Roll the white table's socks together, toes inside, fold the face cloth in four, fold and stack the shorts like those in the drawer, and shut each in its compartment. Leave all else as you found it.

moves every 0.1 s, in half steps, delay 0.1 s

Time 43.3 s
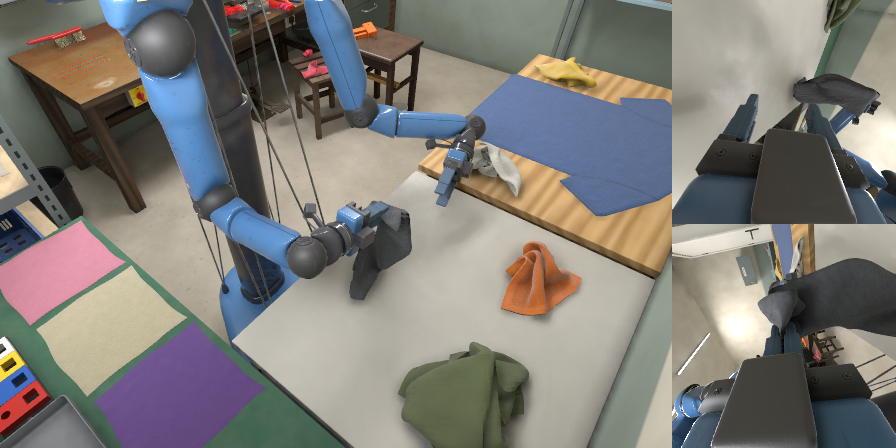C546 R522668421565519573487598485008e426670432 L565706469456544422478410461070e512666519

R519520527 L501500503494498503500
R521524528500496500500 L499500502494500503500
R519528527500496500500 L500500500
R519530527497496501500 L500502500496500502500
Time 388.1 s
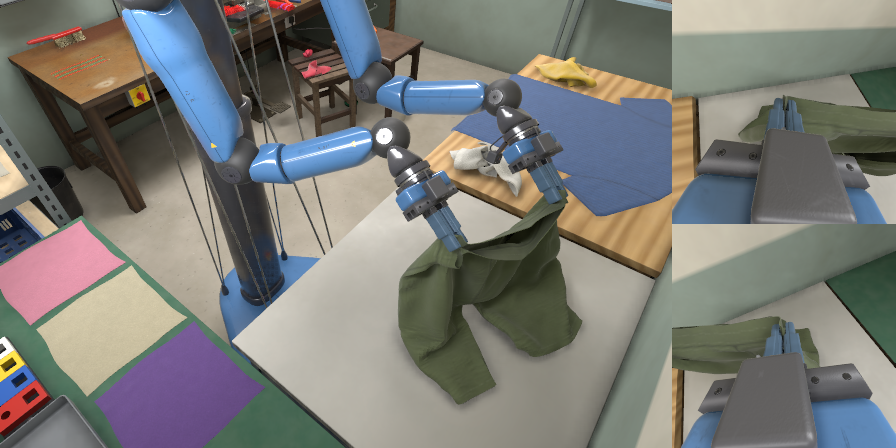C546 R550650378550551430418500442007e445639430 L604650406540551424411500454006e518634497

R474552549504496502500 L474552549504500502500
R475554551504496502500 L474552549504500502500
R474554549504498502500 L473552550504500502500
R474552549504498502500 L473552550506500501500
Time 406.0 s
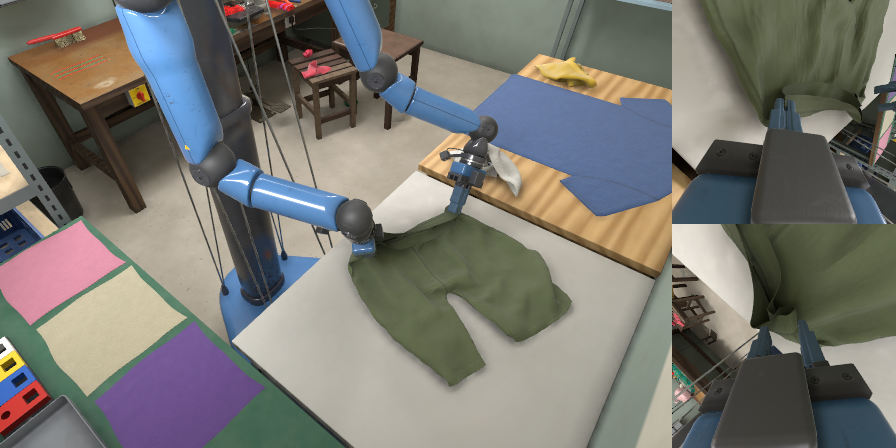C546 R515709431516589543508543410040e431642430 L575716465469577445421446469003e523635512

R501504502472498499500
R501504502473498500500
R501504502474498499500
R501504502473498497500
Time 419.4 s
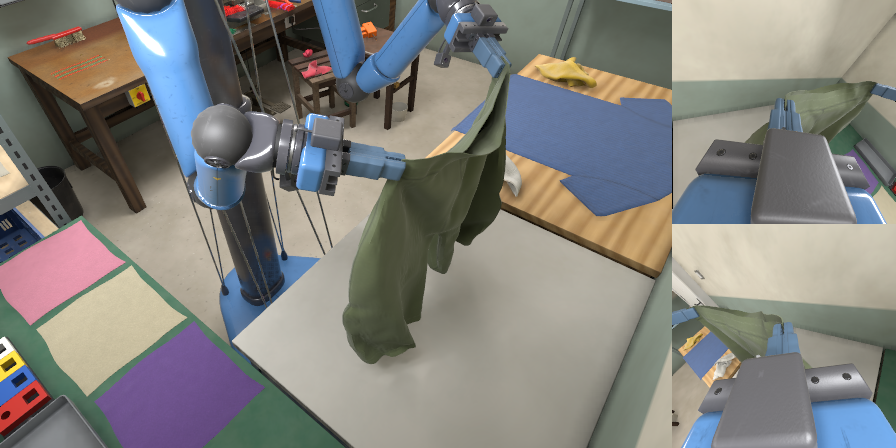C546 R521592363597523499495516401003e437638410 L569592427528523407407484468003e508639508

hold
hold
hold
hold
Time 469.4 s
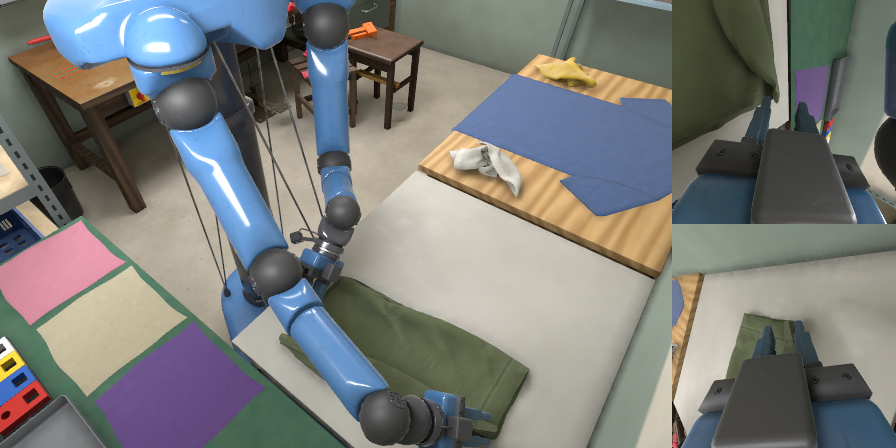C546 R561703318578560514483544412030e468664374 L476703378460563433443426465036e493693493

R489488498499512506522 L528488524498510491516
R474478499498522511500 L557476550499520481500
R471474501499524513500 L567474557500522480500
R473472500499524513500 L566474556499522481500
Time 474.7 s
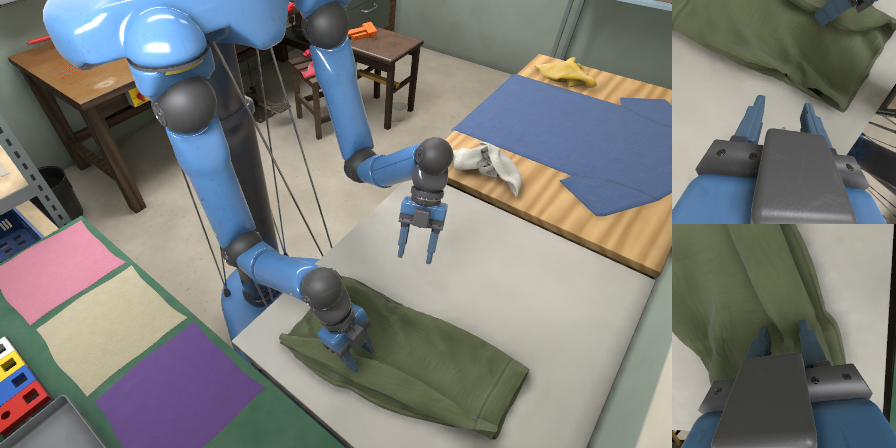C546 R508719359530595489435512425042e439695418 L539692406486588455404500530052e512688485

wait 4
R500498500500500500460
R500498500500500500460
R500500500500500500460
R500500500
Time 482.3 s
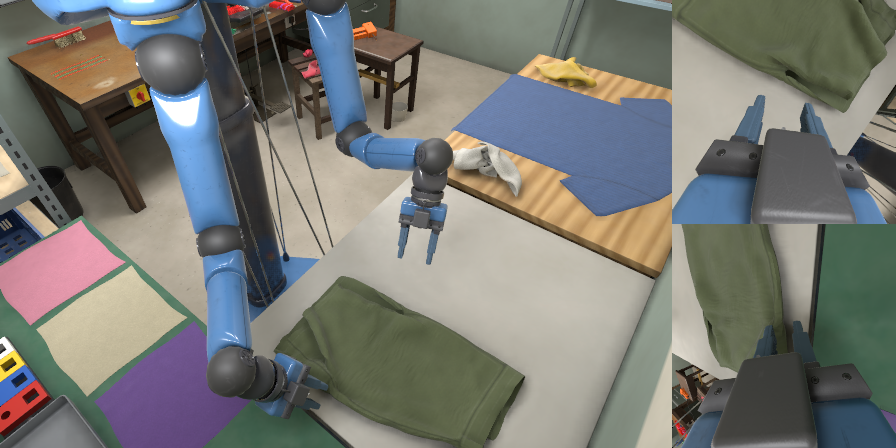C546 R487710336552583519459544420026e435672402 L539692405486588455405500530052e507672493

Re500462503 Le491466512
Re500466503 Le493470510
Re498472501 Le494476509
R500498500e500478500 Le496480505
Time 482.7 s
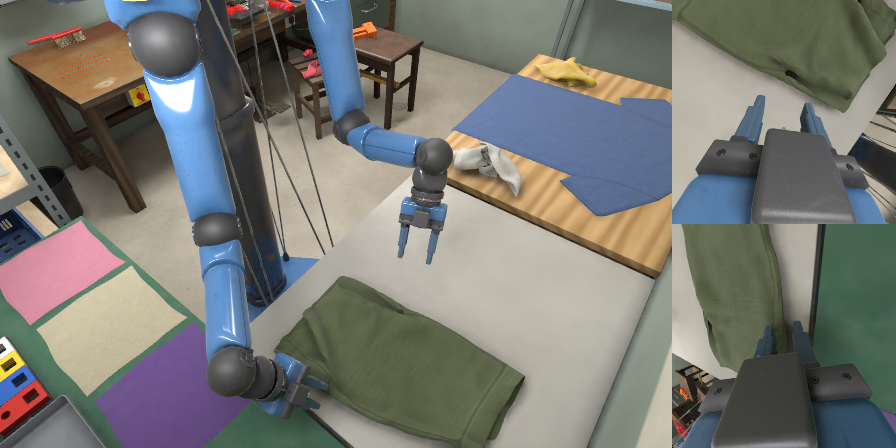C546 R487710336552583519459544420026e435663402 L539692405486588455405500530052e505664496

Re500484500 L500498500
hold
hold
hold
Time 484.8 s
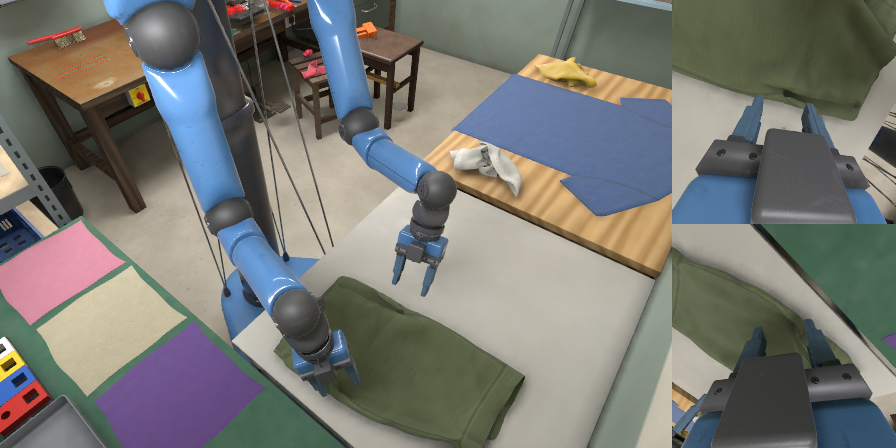C546 R498706339526596491405524482056e440662411 L535699390482593467412500548056e510654480

R509504506506528508500 L494512485502504499500
R510506503508530507500 L494512485502506499500
R508506504508530507500 L497512485503506498500
R509504506508528507500 L497512485503504498500
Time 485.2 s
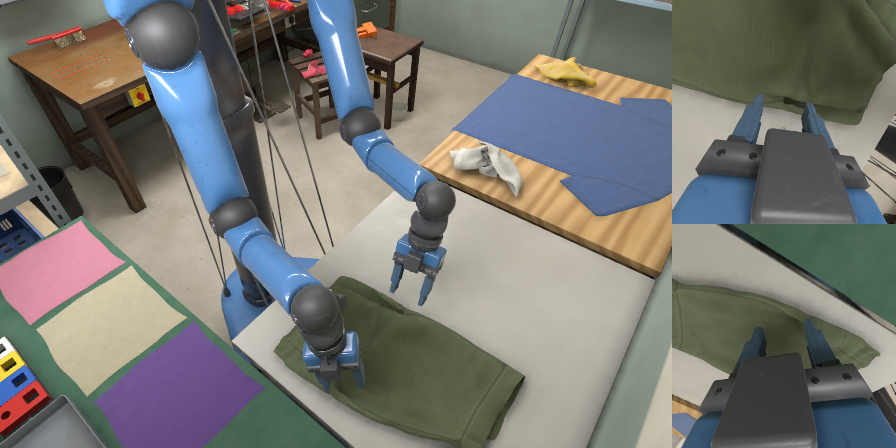C546 R500707340518598491402519506056e442661409 L534702387481593469414500552056e510653477

R509504506508528507500 L494512485502504499500
R509504506508528507500 L494512485502506499500
R509504506506528508500 L497510485502506499500
R508504504506528508500 L495512486502504499500
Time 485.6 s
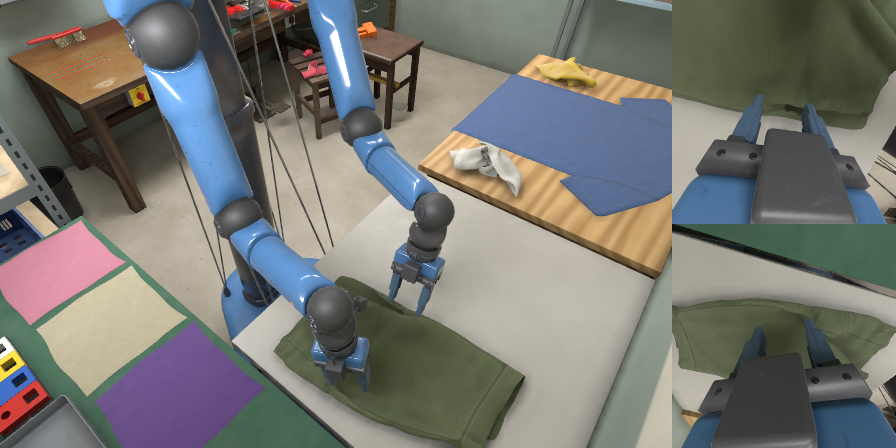C546 R502708342511599494405512528056e446660407 L533705383481594472417500555056e511650473

R509506506508528507500 L494512485502504499500
R509504506508530507500 L494512485502506499500
R509504506508530507500 L497512485502506499500
R509504506506526505500 L497512485500504497500
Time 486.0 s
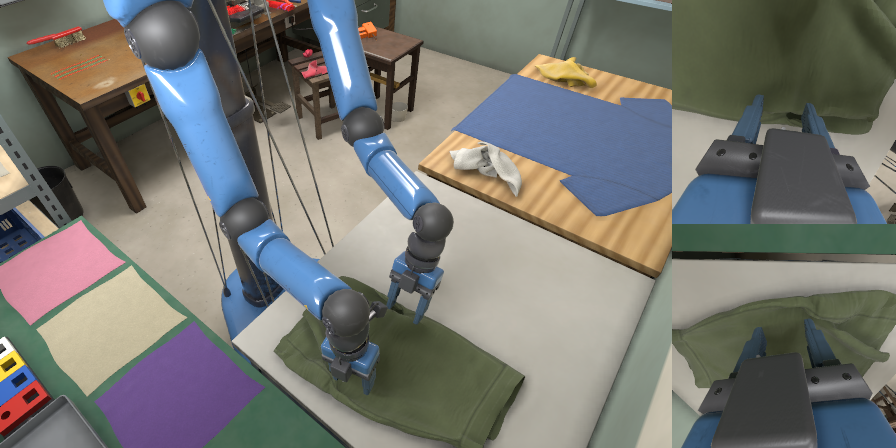C546 R504709343504600497413504549056e450658405 L532708380481595474419500559056e511647468

R506502505504516505500 L497506492500502497500
hold
R500498500
hold
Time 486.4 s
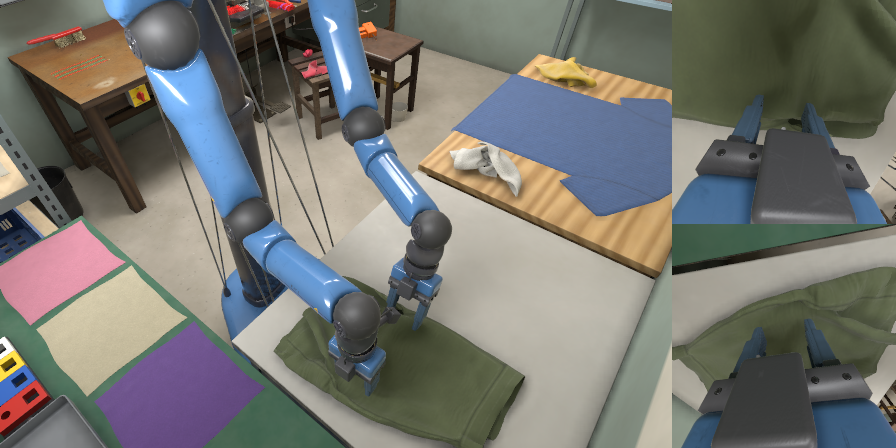C546 R505710344500600500420500560056e452657403 L531710378482595475420501560056e512646466

R500500500 L500502500
R500512500 L500512497504500499500
R501526502 L499522496508500497500
R501530502 L498528497508500494500
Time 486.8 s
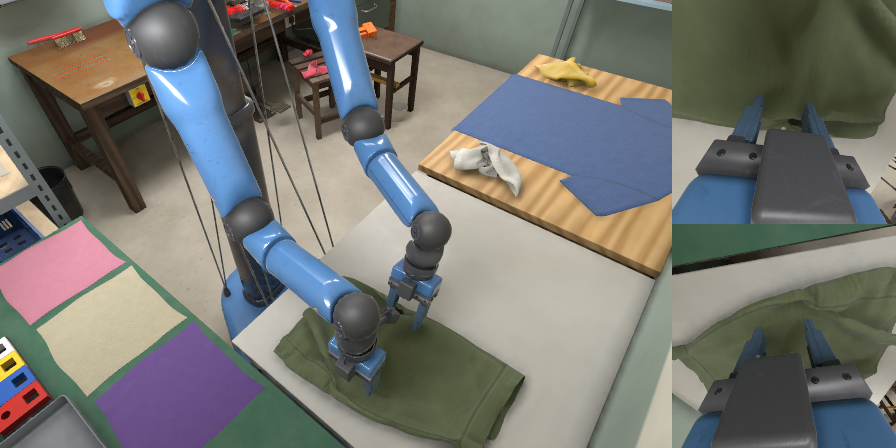C546 R505711344500600500420500560056e452657403 L531711378482595476420500560056e512645465

R501528502 L497526500506500495500
R501524502 L498522501505500496500
R501522502 L500520500505500496500
R501522502 L500522500
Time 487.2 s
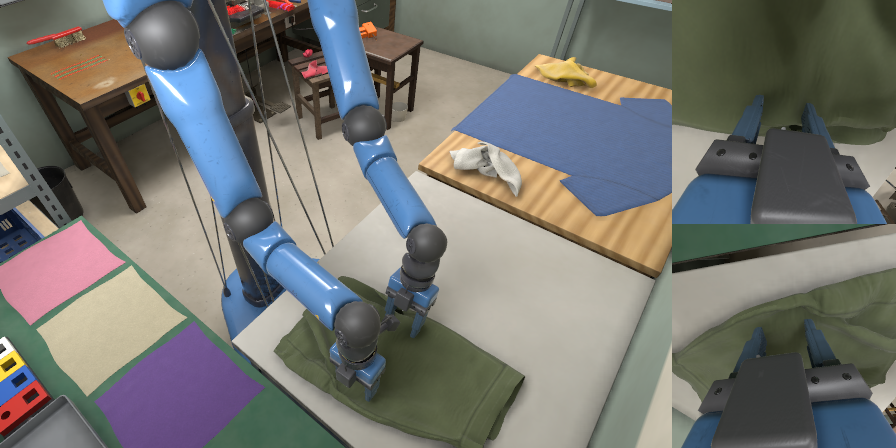C546 R506717344500600500420500560056e452657403 L531717377485597481420500560056e512642461

R500520500 L500518500503500498500
R500512500 L500510500
hold
hold
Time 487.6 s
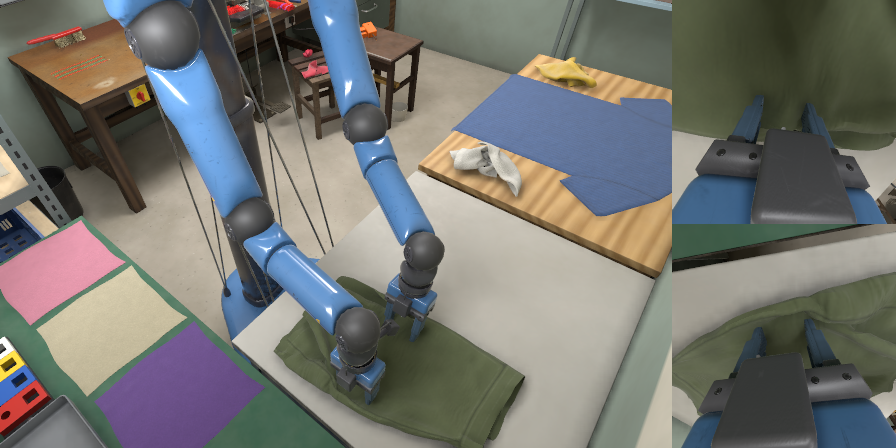C546 R506722344500600500420500560056e452657403 L531721377487598484420499560056e512639458

hold
hold
hold
R500502500 L500502500
R500504500
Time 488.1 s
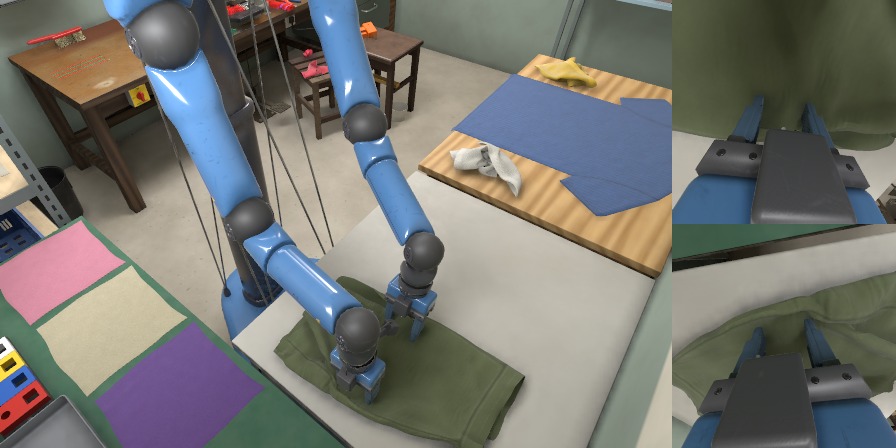C546 R506722344500600500420500560056e452657403 L531721377487598484420499560056e512639458

R500504500 L499502498
R500506500 L497504500
R500506500 L498506501
R500506500 L500504500
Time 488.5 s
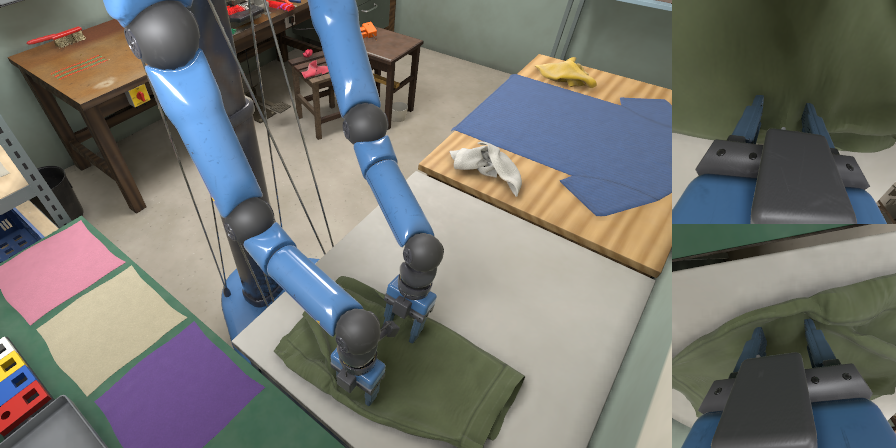C546 R506723344500600500420500560056e452657403 L531722377487598484420499560056e512638458

R500504500
hold
hold
R500504500500500500490 L500502500500500500490
R500506500500500500490 L500504500500500500490
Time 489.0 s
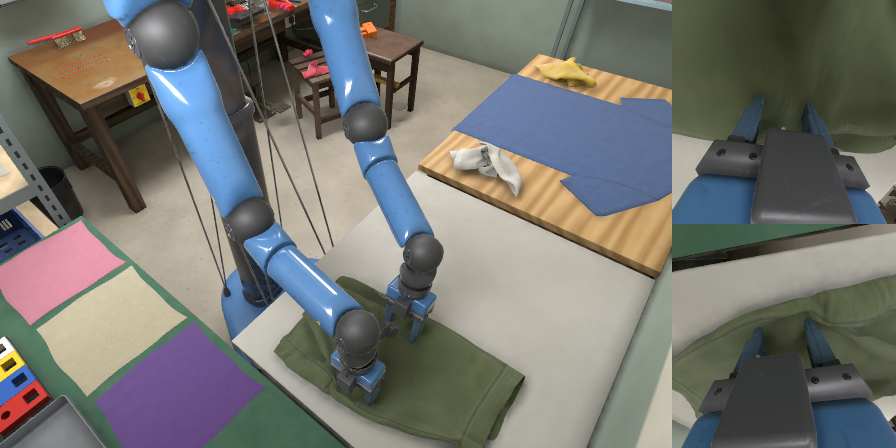C546 R506723344500600500420500560056e452656403 L531722377487598484420499560056e513638457

R500504500500500500490 L499504498500500500490
L499504498
R498506501500500500490 L499504498500500500490
R498506501500500500490 L500504500500500500490
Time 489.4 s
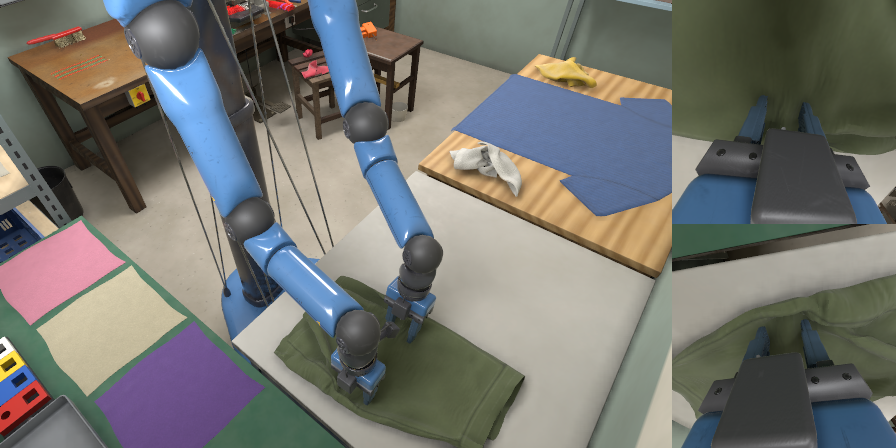C546 R506724344500600500420500560047e452656403 L531723377487598484420500560046e513637457

R500506500500500500490 L500504500500500500490
R500508500 L498504501500500500490
L500506500500500500490
R498506501500500500490 L500506500500500500490
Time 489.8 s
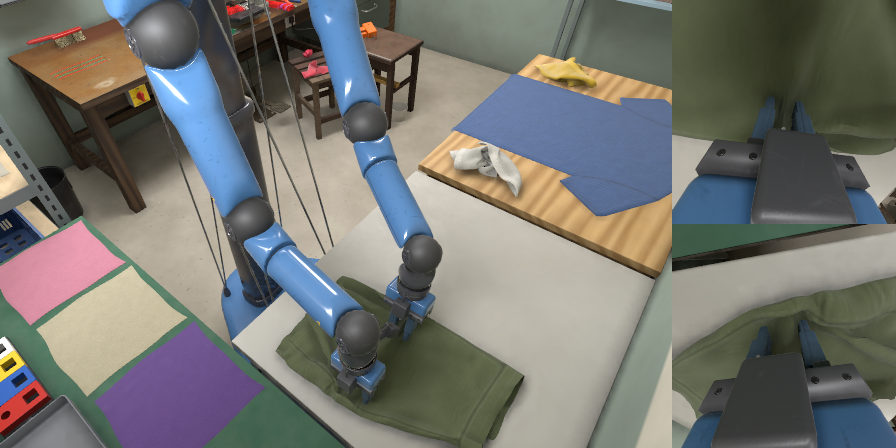C546 R506724344500600500420500560037e453656402 L530723377487598483420500560025e513637457

R498508501500500500490 L500506500500500500490
R500508500500500500490 L500508500500500500491
R500508500500500500490 L500508500501500502492
R499508498500500500490
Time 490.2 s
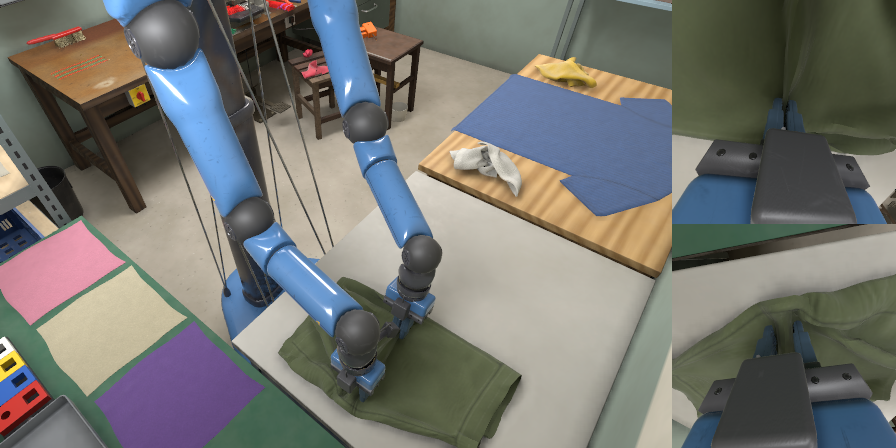C546 R506724344500600500420500560027e452656403 L530723377487598483420500560007e513637457

R499508498500500500490 L501506502502500499495
R500508500500500500491
R498508501500500500491
R498508501501500502494 L501508502
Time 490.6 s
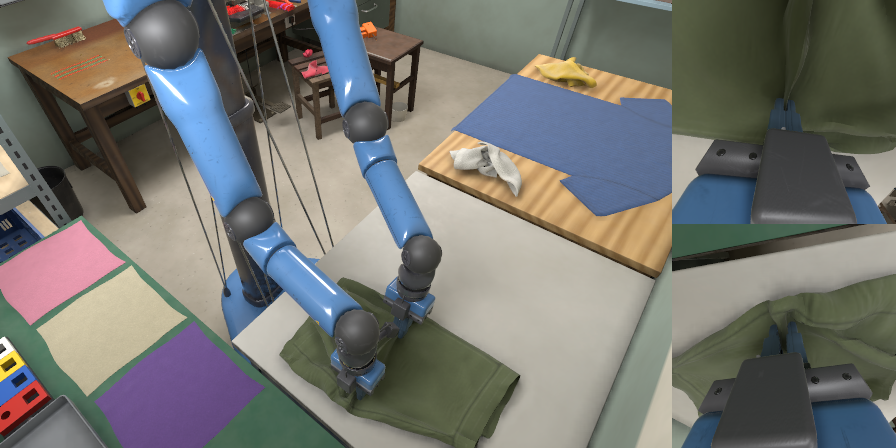C546 R506724344501600500420501560012e452656403 L530723377487598484420500560003e513637456

R498508501501500502494
R497508500500500500495
R497508500500500500495
R498510501501500502495
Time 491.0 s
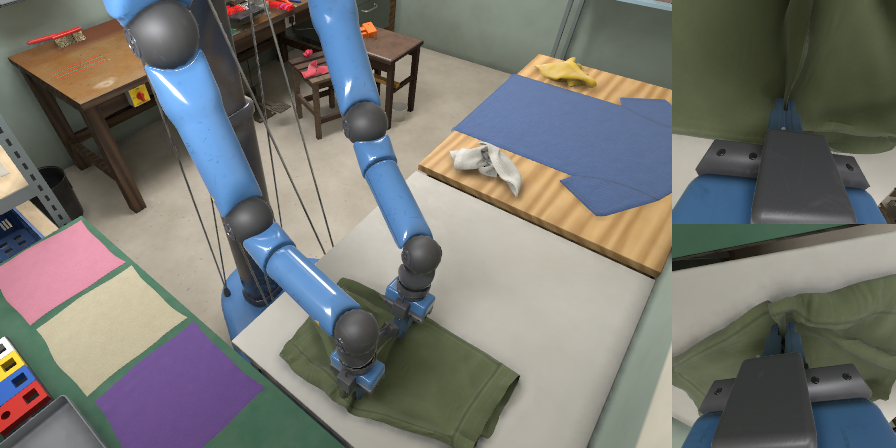C546 R506723344501600499420501560007e452657403 L530723377487598484420500560003e513637456

hold
hold
R497508500
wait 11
L502502499
hold
hold
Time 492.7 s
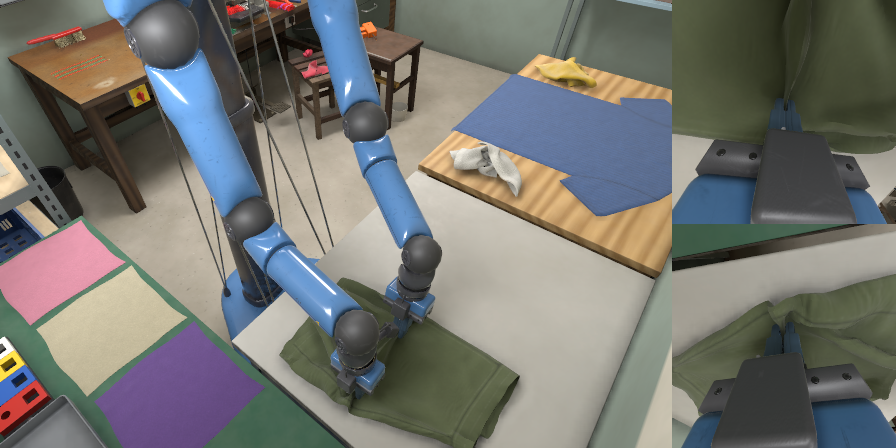C546 R506723344501600500420501560007e452656403 L530723377487598484420500560003e513637456

hold
L502500499
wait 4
L500506500500500500540
L501508502500500500540
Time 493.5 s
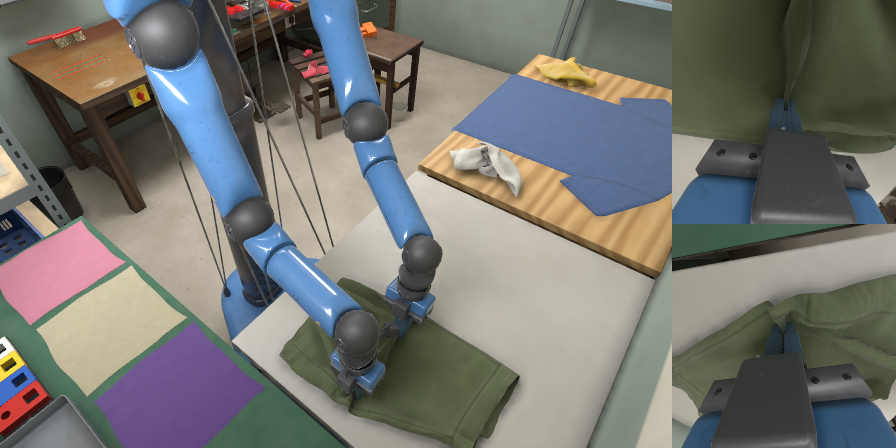C546 R506723344501600500420501560007e452656403 L530723377487598484420500560003e513637456

L501506502500500500540
L501506502500500500540
L500504500500500500540
R498506501501502502500 L500504500500500500540
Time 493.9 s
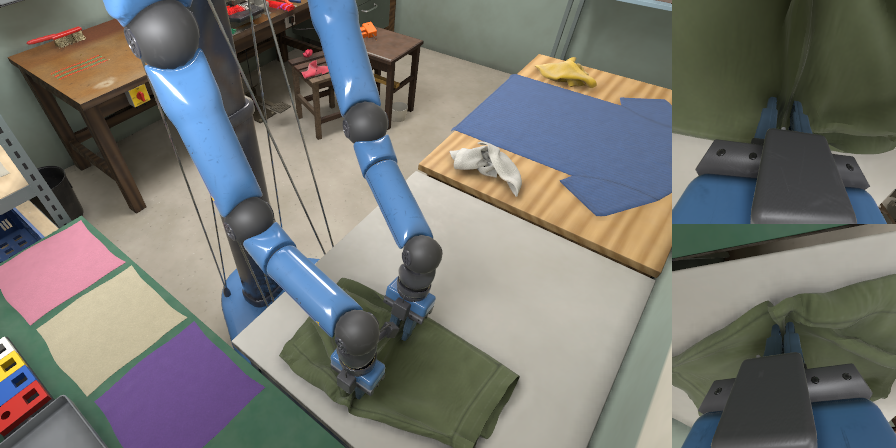C546 R506723344501600500420501560007e452656403 L531723377487598483420500560029e513637457

L500504500500500500527
R497506500500500503500
R497498500 L498498501502500499500
R498490501 L497492500
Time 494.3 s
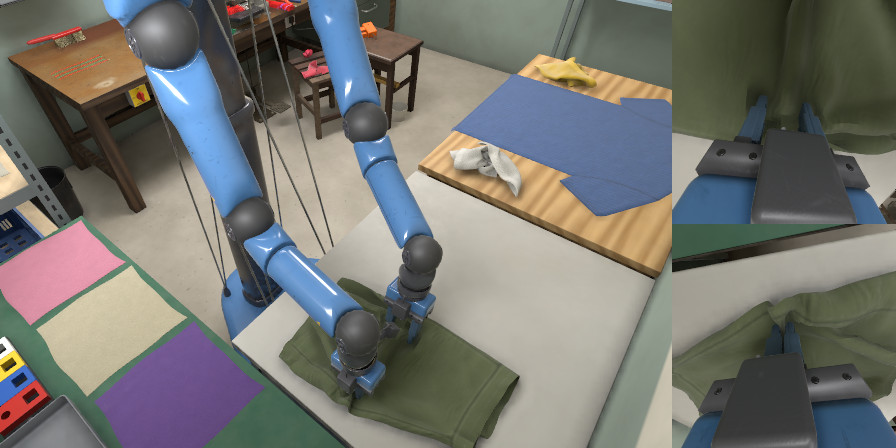C546 R506723344500600500420500561007e453656402 L531723377488598483420500560054e513637457

R498484501 L499488498503500498500
R498480501 L499486498
R498480501 L499484498502500499500
R500480500 L497488500502500499500
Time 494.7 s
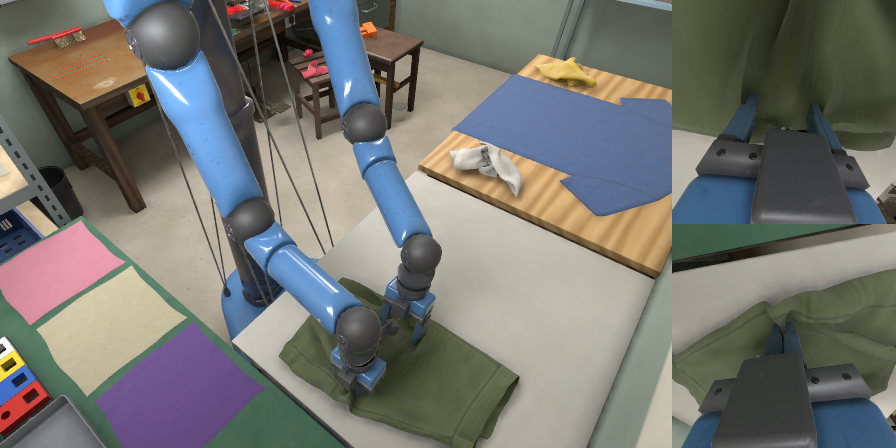C546 R506720344499600500420500561007e452657403 L530721376489598485420500560070e512638457

R500488500 L498492501
L500496500502500499500
hold
hold
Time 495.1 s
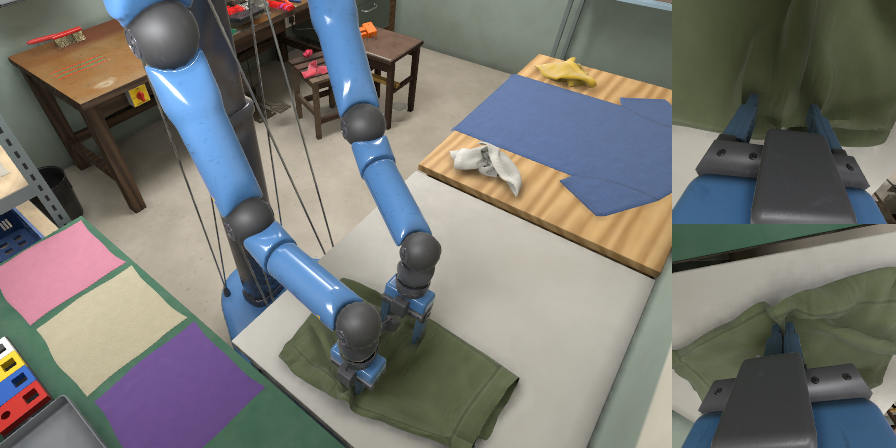C546 R506718344499600500420500560007e452657403 L530719376490598486420500560070e511638457

L500500500
hold
L500502500
L499506498
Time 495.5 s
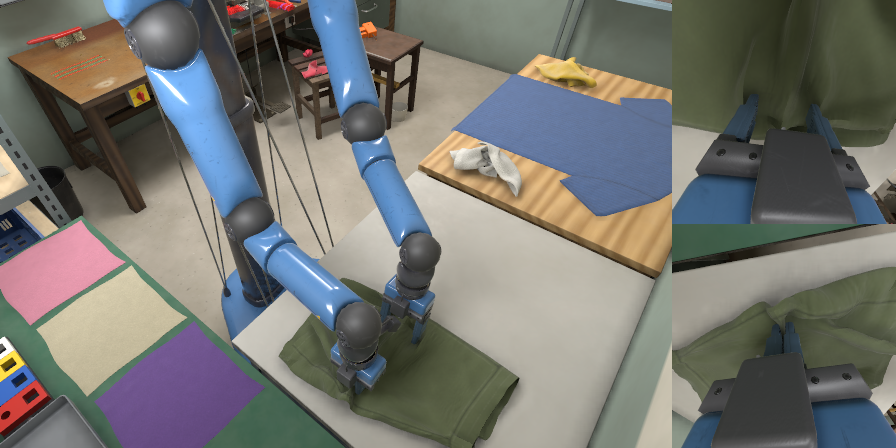C546 R506718344499600500420499560007e452657403 L530719376490599486420500560070e511637456

L498510497502500499500
L496510498503502498500
L496510498
L498510497502500499500
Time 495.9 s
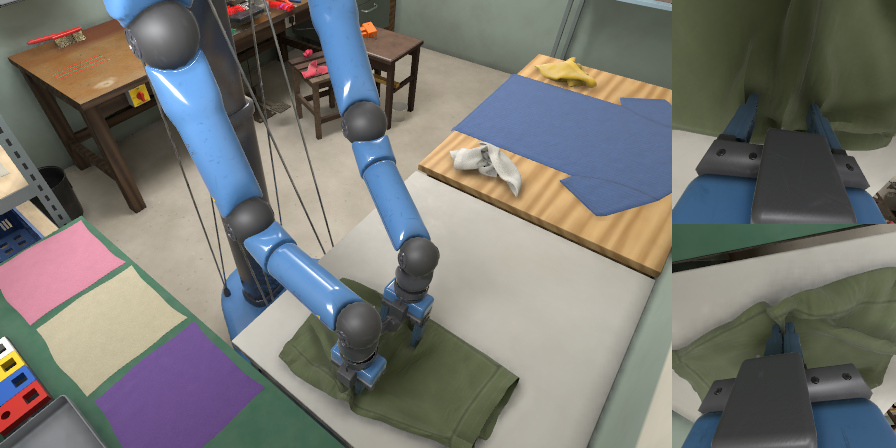C546 R506718344499600500420499560007e452657403 L530721376490599488421500561070e512635454

L498508497
L497504500502500499500
hold
L500500500
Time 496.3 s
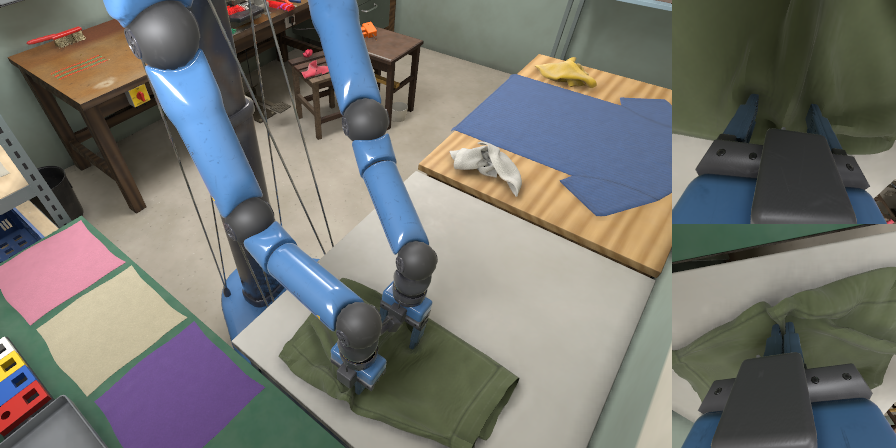C546 R506718344499600500420499560007e452657403 L529722375491599489421500561070e512631451

hold
hold
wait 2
L498502501
L498506501
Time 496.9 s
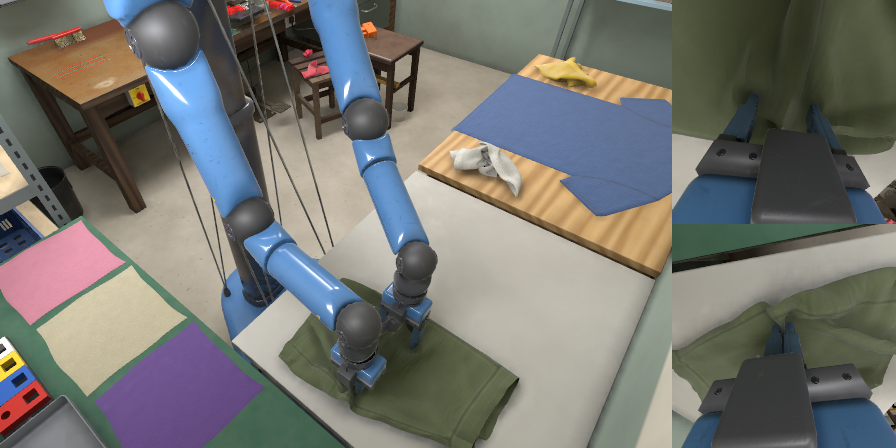C546 R506718344499600500420499560007e452657403 L529723375491599489421500561070e512631451

L500508500
L500508500
hold
L500508503
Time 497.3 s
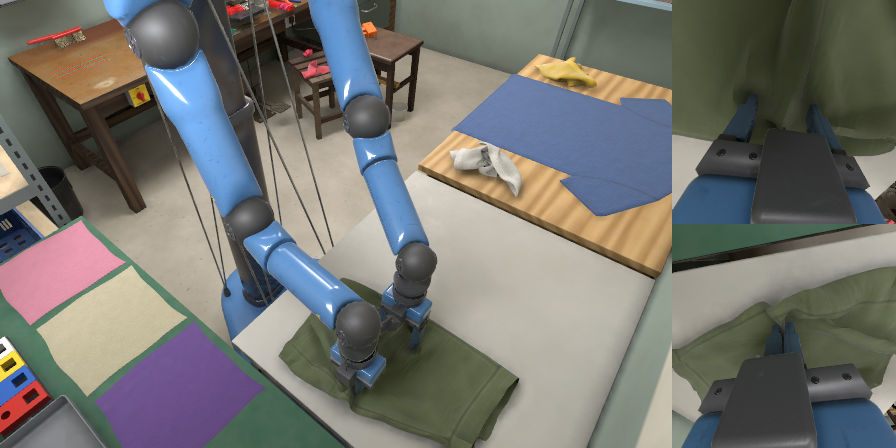C546 R506718344499600500420500560007e452657403 L529723375492599489421500561070e513628449

hold
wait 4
L498508501500500500490
L498508501500500500490
L500506503500500500490
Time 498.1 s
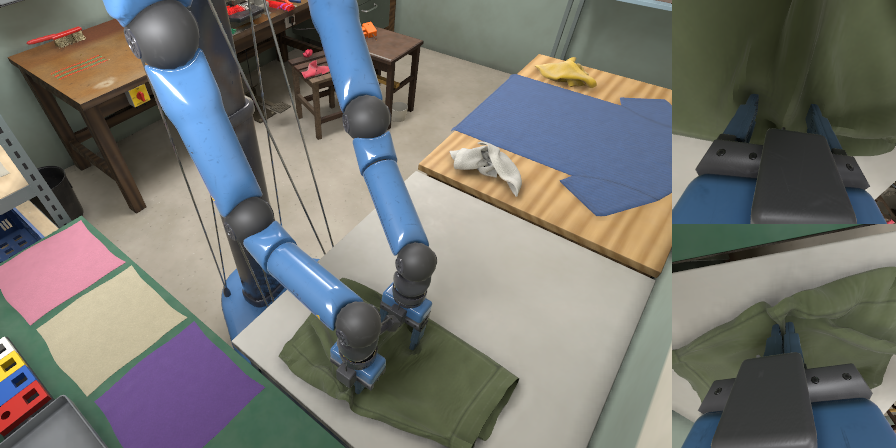C546 R506718344499600500420500560007e452657403 L529723375492599489421500561070e513628449

hold
L500508503500500503490
L500508503500500503490
L498508504500500500490
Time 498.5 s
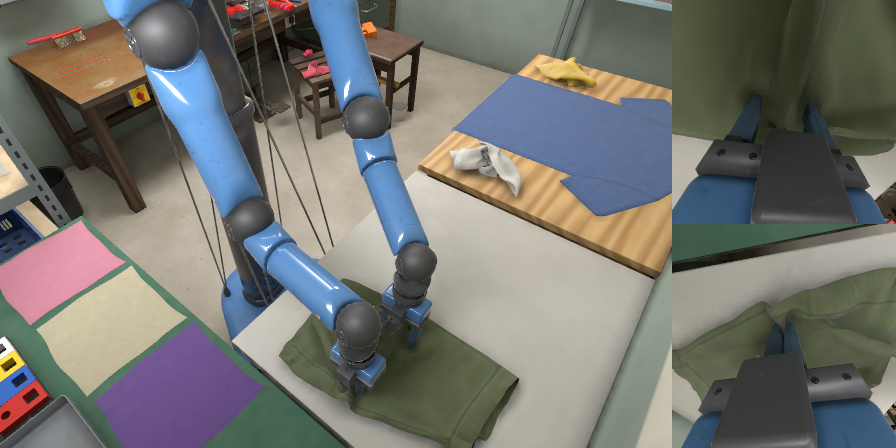C546 R506718344499600500420500560007e452657403 L530723375491599489421500561060e513629449

L498508504500500500490
L500506503500500500490
L500506503500500500490
L498508504501500502490
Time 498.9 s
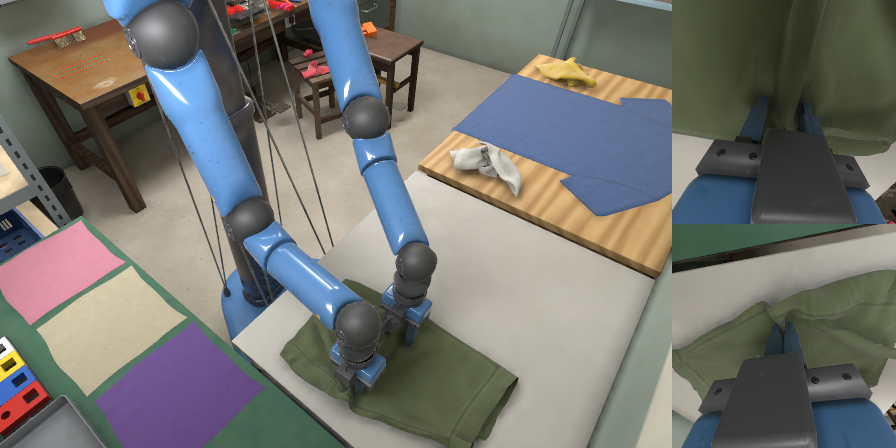C546 R506718344499600500420500560007e452657403 L530723375492599489420500561045e512629450

L498508504501500502490
L498508504500500500490
L498508504500500500490
L498508504501500502490
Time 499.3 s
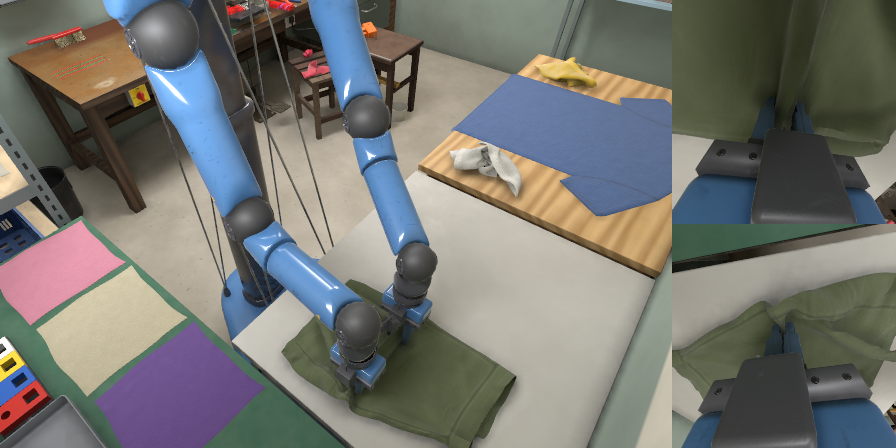C546 R506718344499600500420500560007e452657403 L530723375492599489420500561026e513629449

L498508504501500502490
L498508504500500500491
L498508507500500500493
L498508507501500502494
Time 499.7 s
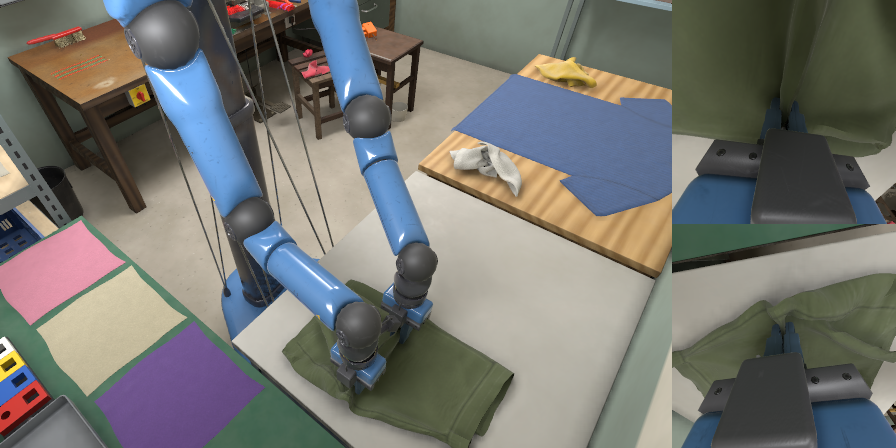C546 R506718344499600500420500560007e452657403 L530723374492599488420501561013e513629449

L498508507501500502494
L496508505501500502494
hold
hold
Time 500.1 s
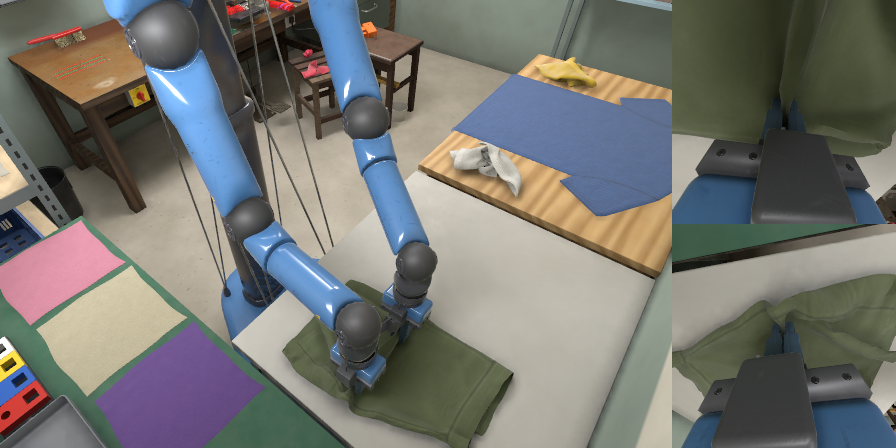C546 R506718344499600500420500560007e452657403 L530723374492599488420501561011e513630450

L498510507
hold
L496508505
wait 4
R500490500 L498494507
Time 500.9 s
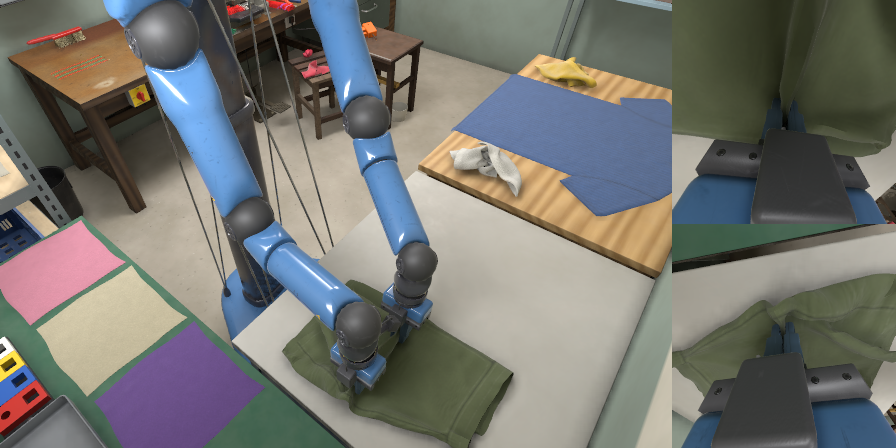C546 R506718344499600500420500560007e452657403 L530723374492599488420500561011e513629449

R502482499502500499500 L496480508503500500500
R502480499 L498468504
R500476500499500498500 L498462501
R497464500495500494500 L500454503496498498500
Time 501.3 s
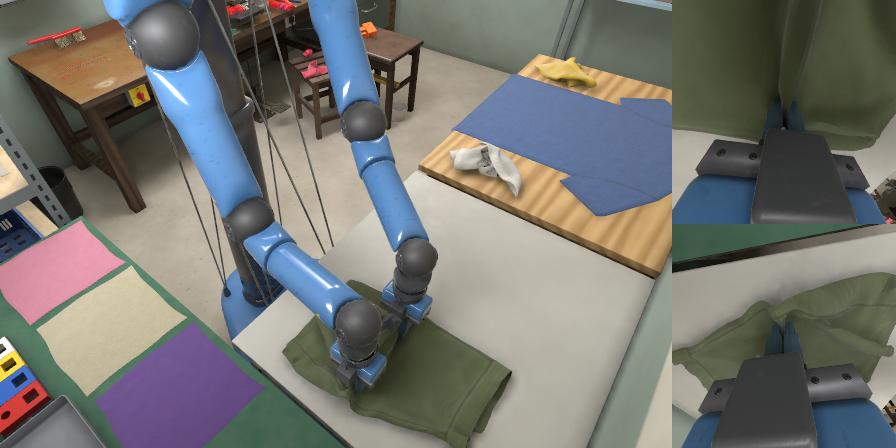C546 R506714344500600500420500560007e452657403 L529718375491599489420500561010e511636455

R497450500493500490500 L500442503492498493500
R498444501492500489500 L498438504491498492500
R498444501491500487500 L500438503490498493500
R499444498491500487500 L501438502490498493500
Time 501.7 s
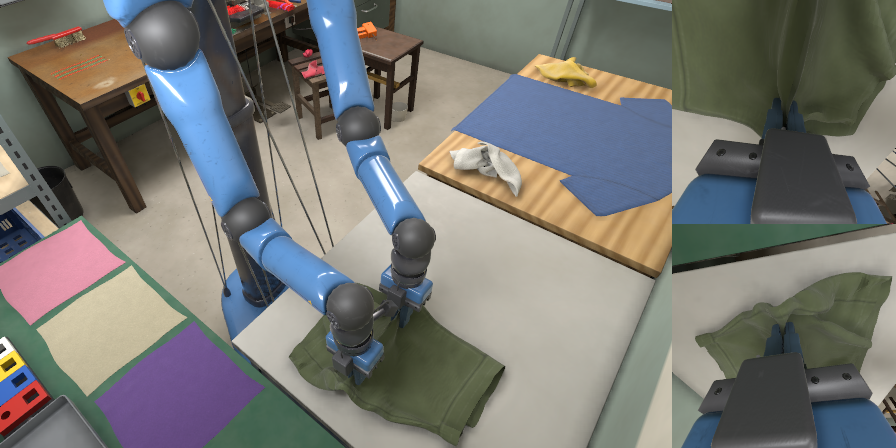C546 R506705344506600496420508560007e449658405 L529707376496599485420506559010e508642461

R499446498492500489500 L500440500491498492500
R500446500491502487500 L500444503492498489500
R500448503489502485500 L501448504491498487500
R498448504488500487500 L501446504491496487500
